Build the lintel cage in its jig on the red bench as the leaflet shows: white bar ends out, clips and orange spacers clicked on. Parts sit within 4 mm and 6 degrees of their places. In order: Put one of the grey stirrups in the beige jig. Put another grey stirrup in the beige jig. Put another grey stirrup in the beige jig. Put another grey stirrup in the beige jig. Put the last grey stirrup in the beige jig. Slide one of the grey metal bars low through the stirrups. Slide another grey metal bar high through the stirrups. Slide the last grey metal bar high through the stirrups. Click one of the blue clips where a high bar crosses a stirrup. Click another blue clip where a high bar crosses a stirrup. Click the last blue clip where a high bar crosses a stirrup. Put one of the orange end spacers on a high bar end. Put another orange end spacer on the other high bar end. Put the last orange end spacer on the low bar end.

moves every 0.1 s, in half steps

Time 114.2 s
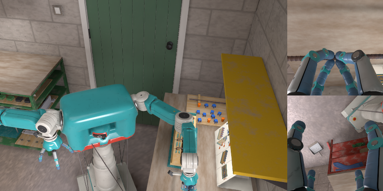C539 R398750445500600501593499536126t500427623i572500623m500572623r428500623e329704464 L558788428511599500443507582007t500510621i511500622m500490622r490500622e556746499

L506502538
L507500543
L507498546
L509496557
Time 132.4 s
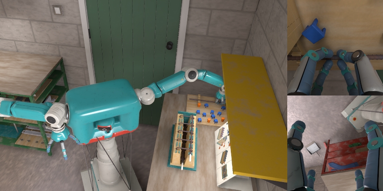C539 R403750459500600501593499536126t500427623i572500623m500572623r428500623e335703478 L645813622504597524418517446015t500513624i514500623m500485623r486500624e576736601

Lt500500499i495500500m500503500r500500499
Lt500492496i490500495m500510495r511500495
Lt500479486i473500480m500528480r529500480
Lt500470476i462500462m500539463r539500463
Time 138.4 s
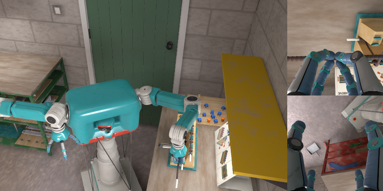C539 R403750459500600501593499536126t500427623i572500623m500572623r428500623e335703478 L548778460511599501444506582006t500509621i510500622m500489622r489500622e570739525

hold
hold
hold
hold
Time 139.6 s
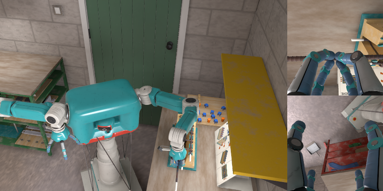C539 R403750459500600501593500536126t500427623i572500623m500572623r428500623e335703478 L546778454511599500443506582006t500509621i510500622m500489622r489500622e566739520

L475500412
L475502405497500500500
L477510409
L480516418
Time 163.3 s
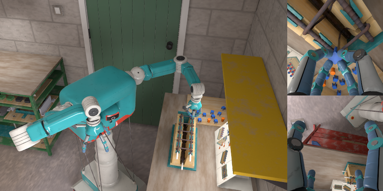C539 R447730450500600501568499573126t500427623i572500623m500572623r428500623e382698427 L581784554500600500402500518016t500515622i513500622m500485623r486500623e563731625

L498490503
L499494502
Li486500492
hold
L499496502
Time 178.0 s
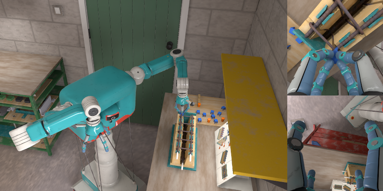C539 R447730450500600501568499573126t500427623i572500623m500572623r428500623e382698427 L564779557511599493487495401010t500511621i512500623m500488621r487500622e558723633

L498528503493494489500
L499530502
L500522500
L500518503500500500500e500498500
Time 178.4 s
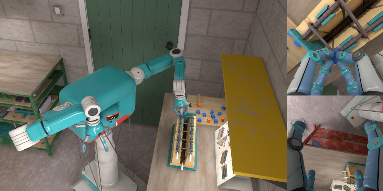C539 R446730450500600501568499573126t500427623i572500623m500572623r428500623e382698427 L563784557516598490489492401010t500511621i512500623m500488621r487500622e558724635

L502520501
hold
hold
L503510502
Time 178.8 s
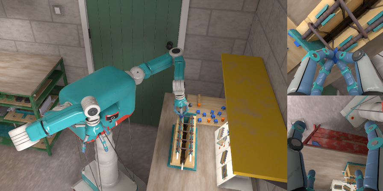C539 R446730450500600501568499573126t500427623i572500623m500572623r428500623e382698427 L563784557517598490489491401010t500511621i512500623m500488621r487500622e557723635

L503500502
L502492504
L500486503
hold
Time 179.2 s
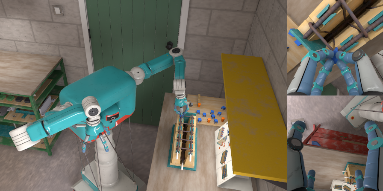C539 R447730450500600501568499573126t500427623i572500623m500572623r428500623e382698427 L564782558516598490489492401010t500511621i512500623m500488621r487500622e557722635

hold
hold
L500502500
L498506499
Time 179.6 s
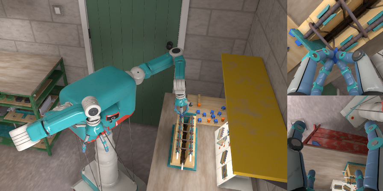C539 R447730450500600501568499573126t500427623i572500623m500572623r428500623e382698427 L564783558516598490489492401010t500511621i512500623m500488621r487500622e557722635

hold
Lt500484489i473500479r528500480
Lt500490494i481500486m500519488r520500487
Lt500503500i497500496m500503498r504500497
Lt500512502i510500500m500490501r491500500
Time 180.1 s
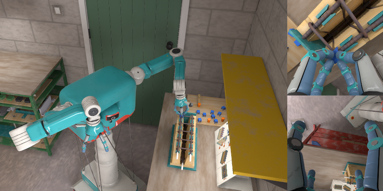C539 R447730450500600501568499573126t500427623i572500623m500572623r428500623e382698427 L564783558516598490489492401011t500512621i510500620m500488621r486500622e557723635

Lt500513503i512500501m500487502r490500501
Lt500512502m500485503r489500501
Lt500504501m500493502r494500501
Lm500499500r498500500
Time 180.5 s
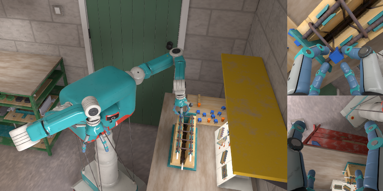C539 R447730450500600501568499573126t500427623i572500623m500572623r428500623e382698427 L564783558516598490489492401036t500524623i524500623m500475623r476500623e557723635

Lm500501500
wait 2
L500496500505502509500
L501492498509506517500
L501490496511506521500
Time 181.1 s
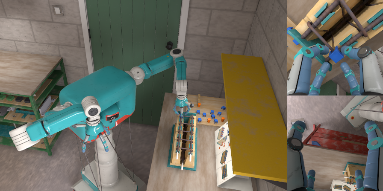C539 R447730450500600501568499573126t500427623i572500623m500572623r428500623e382698427 L564783557509599494487495401035t500524623i524500623m500476623r476500623e558723633

L500492497511506519500
L500494500507504511500
hold
hold
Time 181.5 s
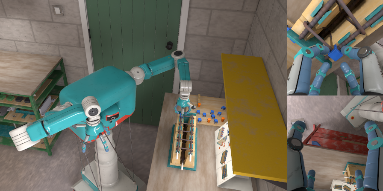C539 R447730450500600501568499573126t500427623i572500623m500572623r428500623e382698427 L564782557500600499485499401035t500524623i524500623m500476623r476500623e560725630

L497498500500500500500t500495500i496500500m500504500r503500500
Lt500488500i488500500m500512500r511500500
L500498500i489500500r511500500
Lt500494500i495500500m500506500r505500500
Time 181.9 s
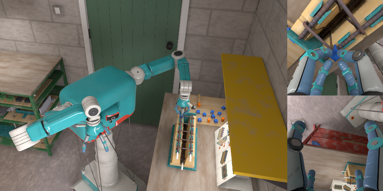C539 R447730450500600501568499573126t500427623i572500623m500572623r428500623e382698427 L564782557500600499485499401015t500514624i515500623m500485624r484500623e560725630

Lt500498500i496500500m500504500r505500500
Lt500496498i494500498m500506498r505500498
L499498502t500497500i496500500m500504500r503500500
L499504502t500497499i497500499m500504499r503500499
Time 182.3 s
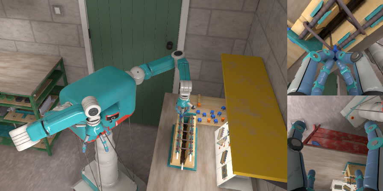C539 R447730450500600501568499573126t500427623i572500623m500572623r428500623e382698427 L564782557500600499485499401007t500510623i511500623m500490623r488500623e560725630

L499512502t500494497i491500495m500509495r509500496
L500516500t500499499i498500499m500502499r501500499
L499520502t500496498i494500497m500506497r505500497
L499518502t500495498i492500496m500508496r507500496
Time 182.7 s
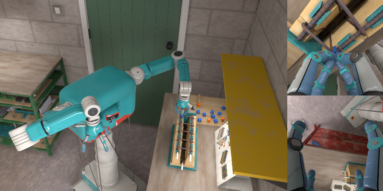C539 R446730450500600501568499573126t500427623i572500623m500572623r428500623e382698427 L564783557501600499485499401001t500507621i508500621m500493621r491500621e560725630

Li491500496m500509496r508500496
Lt500494497i490500495m500510495r509500495
L499516504t500494497i489500494m500511494r510500495
L499514504t500493497
L499504504t500497498i494500496m500506496r505500497
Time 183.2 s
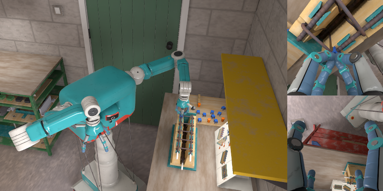C539 R446730450500600501568499573126t500427623i572500623m500572623r428500623e382698427 L563783557501600498485499401000t500506621i507500621m500494621r493500621e560726630

L499494504t500504500i502500500m500497500r498500500
L500492503t500515502i514500502m500485502r486500502
Lt500515502i514500502m500485502r486500502
Li512500502m500488502
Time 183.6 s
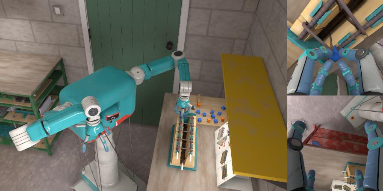C539 R446730450500600501568499573126t500427623i572500623m500572623r428500623e382698427 L564783557500600499485499401025t500520623i518500622m500482622r481500622e560725630

L499496502t500504501
Lr498500501
L499498502
L500506500
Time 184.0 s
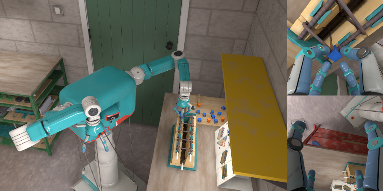C539 R447730450500600501568499573126t500427623i572500623m500572623r428500623e382698427 L564783557500600499485499401030t500522623i522500623m500478623r478500623e560725630

L500512500
L499508502
hold
hold
Lt500495500i496500500m500504500r505500500
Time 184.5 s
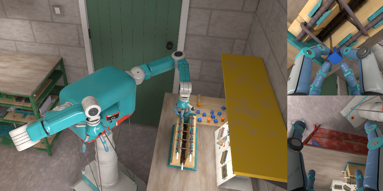C539 R447730450500600501568499573126t500427623i572500623m500572623r428500623e382698427 L564784557500600499485499401031t500522623i522500623m500478623r478500623e560726630

Lt500494500i495500500
Lt500494500i495500500m500505500r506500500
Lt500494500i495500500m500505500r506500500
Lt500494500i495500500m500505500r506500500
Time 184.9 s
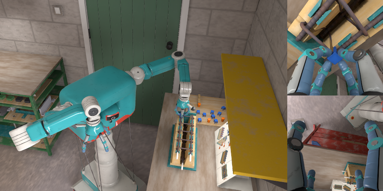C539 R447730450500600501568499573126t500427623i572500623m500572623r428500623e382698427 L564784557500600499485499401020t500516624i517500623m500482623r483500624e560726630

Lt500499499i495500500m500500499r501500499
Lt500496498i495500498m500505498r507500497
Lt500490495i488500494m500513494r514500493
Lt500486493i483500490m500519490r520500489
Lt500489494i486500492m500515492r516500491
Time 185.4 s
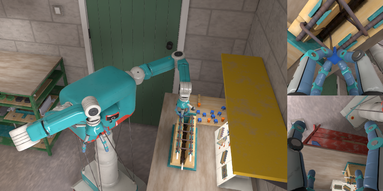C539 R447730450500600501568499573126t500427623i572500623m500572623r428500623e382698427 L564784557500600499485499401017t500514623i515500623m500484623r485500623e560726630

Lm500515493r516500492
L500494500i487500493m500514493
L500492500
L499490502
L499488502
